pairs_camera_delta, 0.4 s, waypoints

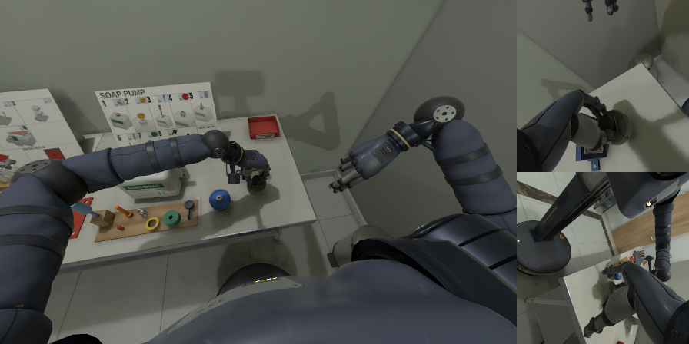R 255 12 494, -22 32 92, -77 53 -37, 96, tips 15 -12 123, 24 105 124, 6 106 125, -10 40 66, -21 39 60. L -7 24 611, 0 57 82, -94 28 -20, 24, tips 15 -27 124, 24 -66 125, 6 -66 125, -10 -41 57, -21 -41 52. Base. Head -16 55. Camera 1415, 0 -57 -82

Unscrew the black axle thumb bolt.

R: position x=+0 y=+0 z=+0 thumb thumb_x=+0 thumb_y=+0 thumb_z=+0 index index_x=-1 index_y=+0 index_z=+0 ring ring_x=+0 ring_y=+0 ring_z=-1 little little_x=+0 little_y=+0 little_z=+0 | L: position x=+1 y=+0 z=+0 rotation rx=+0.0 ry=-21.4 rz=-30.6 grip=-15 thumb thumb_x=+2 thumb_y=-15 thumb_z=-4 index index_x=-1 index_y=+8 index_z=-2 middle middle_x=+0 middle_y=+5 middle_z=-2 ring ring_x=+0 ring_y=-2 ring_z=-1 little little_x=+0 little_y=-1 little_z=-1 | base forward=+0 left=+0 turn_left=+0.0
